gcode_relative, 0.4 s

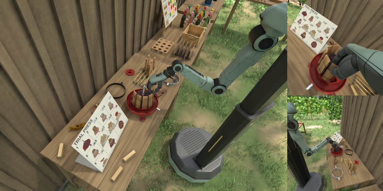R 366 450 201, -11 14 -98, 57 82 5, 5, tips 20 43 148, 30 69 150, 8 66 150, -14 52 67. Base. Camera -304 1028 1158, 53 -39 -75, -51 -85 8

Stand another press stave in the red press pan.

G91 G1 X-0.6 Y-0.6 Z-1.3 A0.0 B0.0 C0.0 S0.0
M100 (thumb) -1.6 -7.0 1.9
M100 (index) 0.4 2.7 0.9
M100 (middle) 0.4 2.9 1.1
